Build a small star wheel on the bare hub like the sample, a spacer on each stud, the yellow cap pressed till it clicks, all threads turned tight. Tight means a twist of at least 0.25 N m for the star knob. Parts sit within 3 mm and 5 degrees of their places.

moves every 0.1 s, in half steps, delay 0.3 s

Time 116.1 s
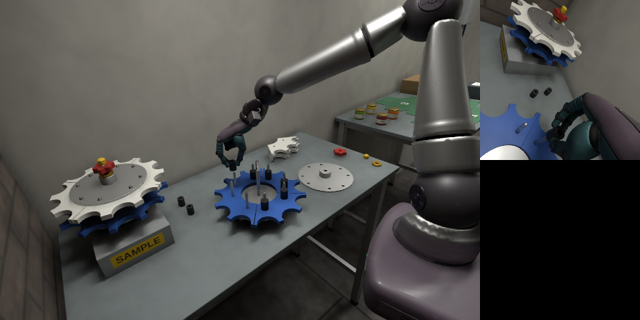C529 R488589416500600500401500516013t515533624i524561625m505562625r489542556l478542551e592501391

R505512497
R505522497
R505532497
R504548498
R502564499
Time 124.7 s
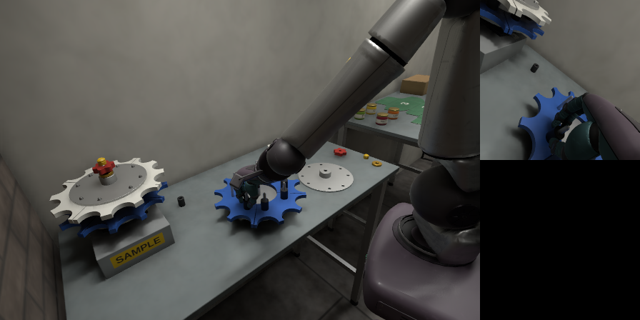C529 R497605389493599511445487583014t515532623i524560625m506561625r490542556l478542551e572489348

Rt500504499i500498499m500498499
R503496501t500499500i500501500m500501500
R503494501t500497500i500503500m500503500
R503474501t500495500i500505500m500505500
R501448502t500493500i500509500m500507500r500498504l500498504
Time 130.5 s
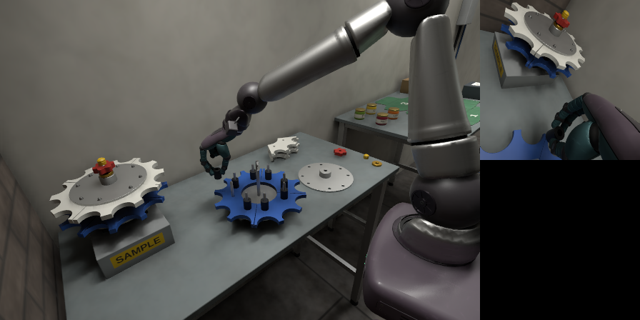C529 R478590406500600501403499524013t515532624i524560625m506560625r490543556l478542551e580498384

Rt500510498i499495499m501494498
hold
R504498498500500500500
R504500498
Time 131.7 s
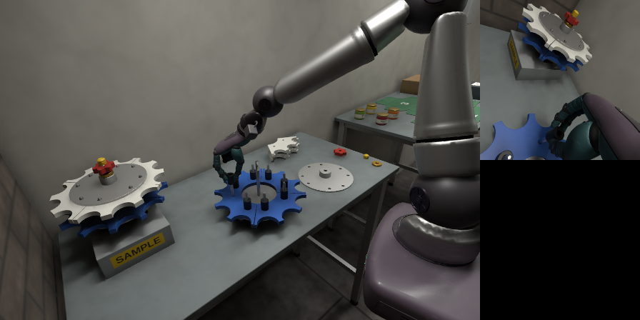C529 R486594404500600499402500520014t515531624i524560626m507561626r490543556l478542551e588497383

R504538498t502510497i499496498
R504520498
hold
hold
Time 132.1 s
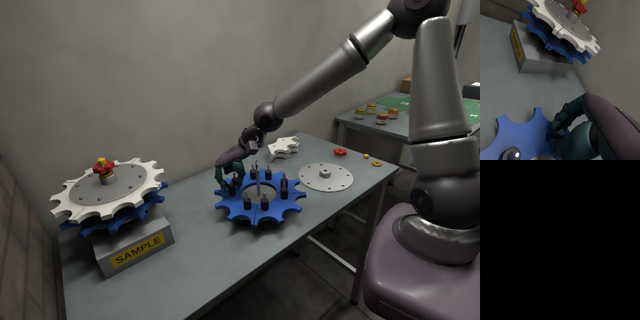C529 R486604404500600499402500520014t515531624i524560626m506561626r490543556l478542551e583499387

Rt500511497
Rt501513496i499494498m500493497
R502500499t500507498i499497499m500497498
R502498499t501500500i500501500m500500501
R502496499t500498500i500502500m500502500
Rt500496500i500504500m500504500
R502486499t500493500i500508500m500510499r500499502l500499501
R502468499t500494500r501497503l501497503
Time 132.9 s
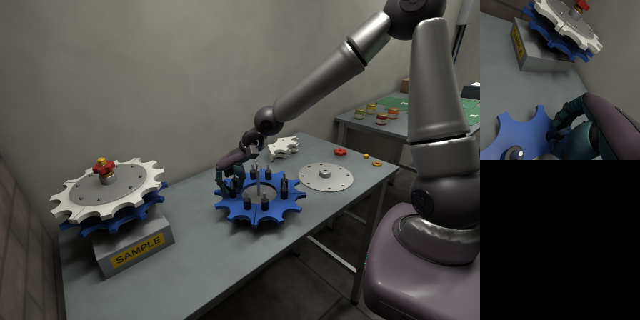C529 R486605404500600499402500520016t516530624i524561625m506561626r490543556l478542551e582499387

R502440499t500497500m500505500r500499505l500499504
R502412499t499500500r500499504l501498504e543484479
R503390501r500501505l501499506
R503378501r500499505
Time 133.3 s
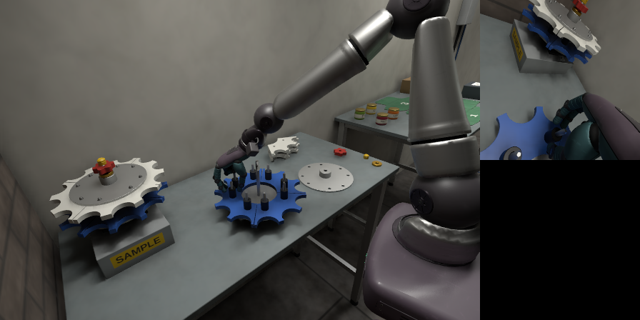C529 R486603404500600499402500520031t516523624i524569625m506570625r490541558l478540553e583499387

R502386499r500499504l500500503
R502404499r500500502
R501432497r500500501
R502460499
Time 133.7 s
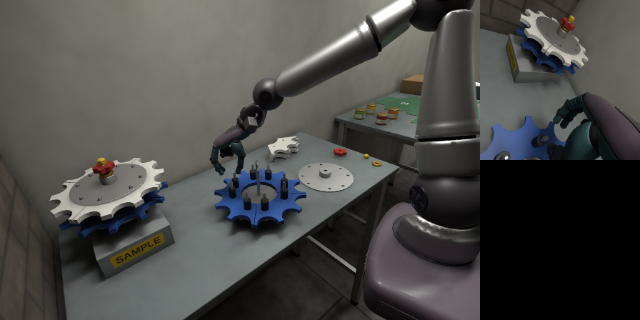C529 R486586404500600499402500521031t515524624i524569625m506570625r490541564l479539559e590496382

hold
hold
hold
hold
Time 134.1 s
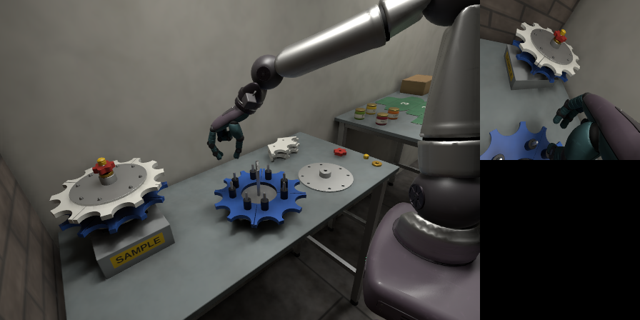C529 R486575404500600499402500520031t515524624i524569625m506570625r490540566l478539559e593494378

B499496500
B498484500
B495468501
B494454501
B493449500
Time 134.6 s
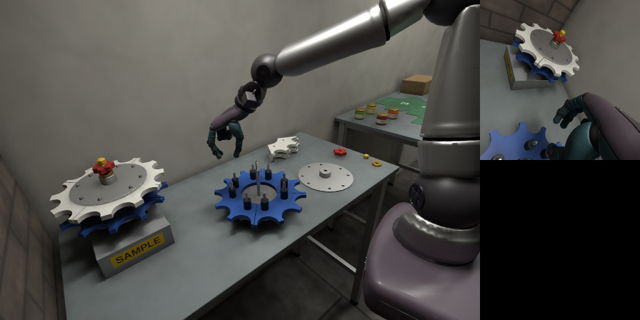C529 R486575404500600499402500520031t515524624i524569625m506570625r490540566l478539559e594494378

B493454500
B495467500
B498484501
hold
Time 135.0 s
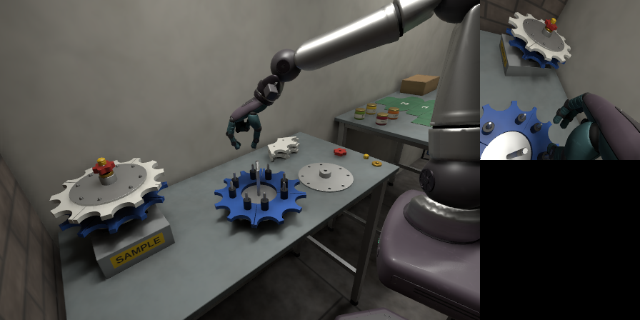C529 R500575418500600499402500520031t515524624i524569625m506570625r490540566l478539559e606494389

hold
hold
hold
hold
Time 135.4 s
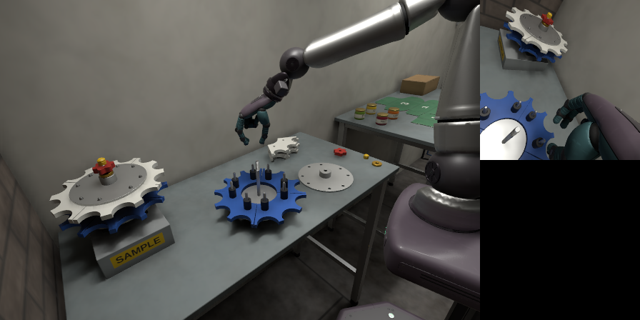C529 R504575422500600499402500520031t515524624i524569625m506570625r490540566l478539559e612494396

hold
hold
R508490510500502500500t500496500i500504500m500504500
R514484526500506500500t500484500i500516500m500515500
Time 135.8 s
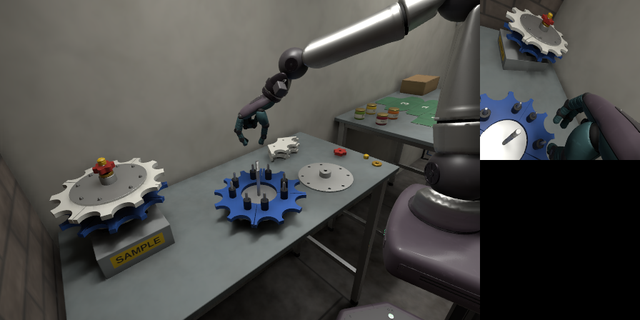C529 R504575422500600499402500520031t515524624i524569625m506570625r490540566l478539559e612494395

R527494558500514500500t500481500i500519500m500519500
R538516586500520500500
R545536607500524500500
R548548617500524500500
R550554616502524499500
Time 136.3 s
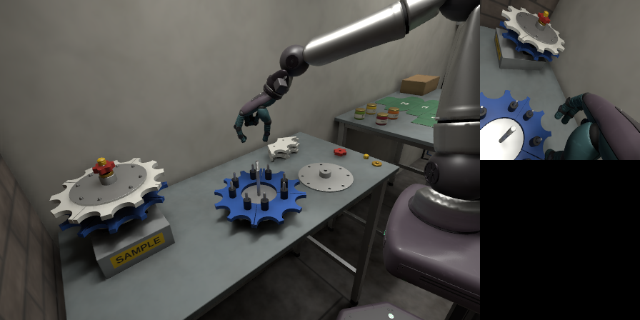C529 R506574425500600499403500523056t515512625i524583625m506583626r490540566l478539559e613494395

R550556616503524501500
R552558615503524501500
R550558616503524501500
R551558618502524499500
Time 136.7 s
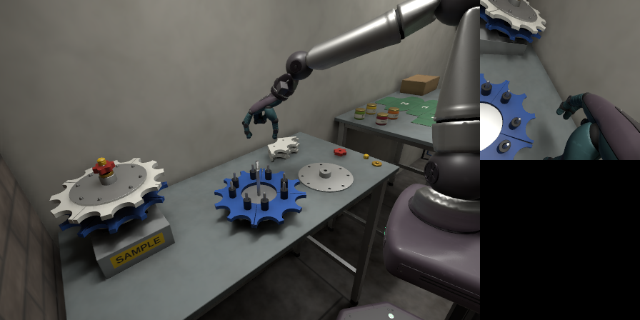C529 R513580443500600499406500535070t515505624i524589625m506590625r490540566l478539559e614496401

R550558616502524499500e499536556
R550556616502524499500
R552554615502522499500
R552552615502522499500
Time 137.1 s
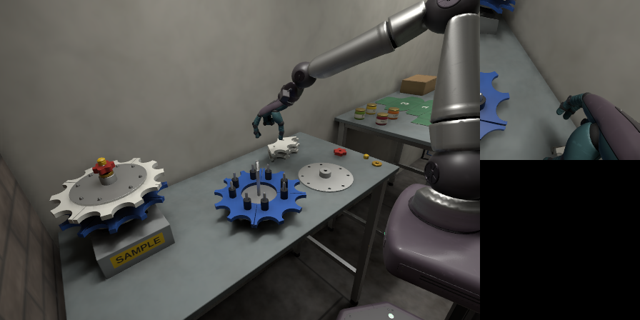C529 R520590462500600499412500547070t515504624i524589625m506590625r490540566l478539559e614501408

R551548614502520499500
R543540599502516499500
R534530579
R522516549500506500500
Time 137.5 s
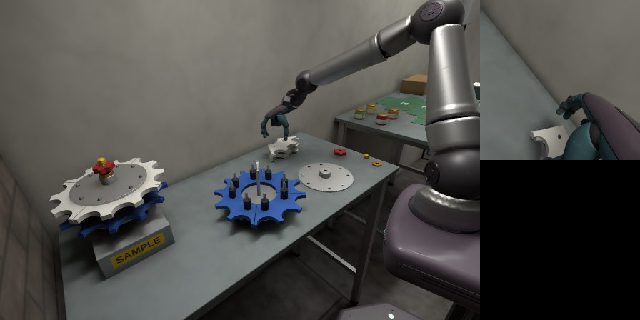C529 R528599481500600500419500558070t515504624i524589625m506590625r490540566l478539559e614507417

hold
hold
hold
hold
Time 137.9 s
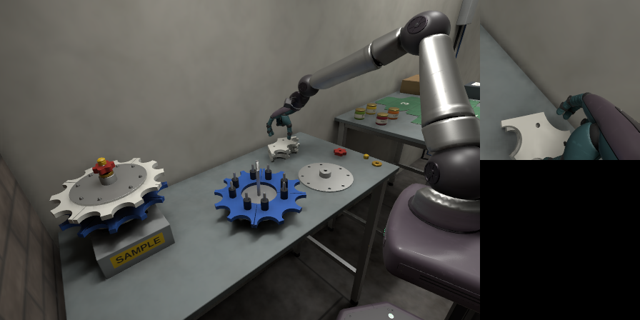C529 R534605495500600500423501564070t515504624i524589625m506590625r490540566l478539559e614514424

hold
R501500497
R501510497
R501528497503500501500
R502544499
R502554499
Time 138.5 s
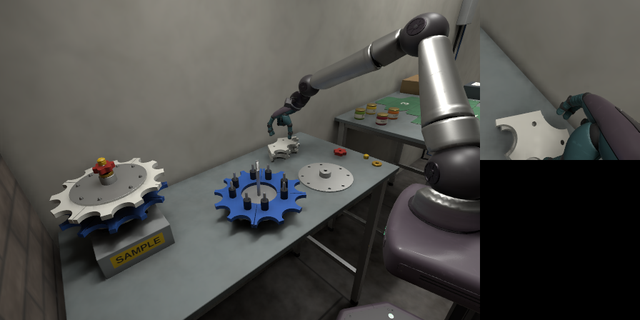C529 R534605496500600500423500564070t515504624i524589625m506590625r490540566l478539559e614514425

R501548497
R501534497
R503518496t500512500i500488500m500488500
hold
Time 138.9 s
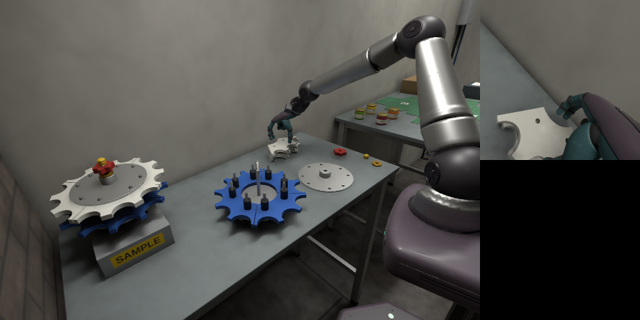C529 R534610496500600500423500564070t515504624i524589625m506590625r490540566l478539559e613516426

Rt500503500i499500500m500501499
Rt501509500i499499500m500502499r500500499l501500499
Rt502520498i499494500m500496499r500500497l501500497
Rt502525497i499488500m500490499
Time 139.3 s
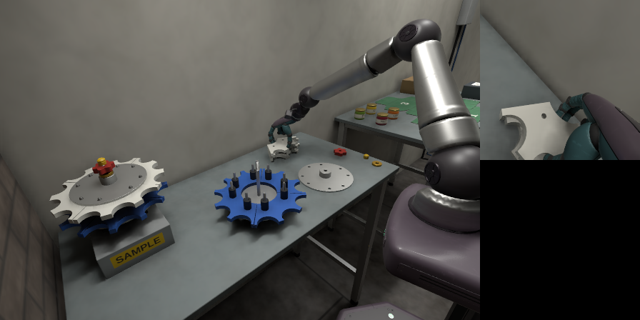C529 R534615496500600501423499564059t515509624i524583625m506583626r490540566l478539559e612517428

Rt501522497i499487499r500500497
Rt501525495i499483498m499486497r500500497l501500498
Rl501501498
Rr500500497l500501498
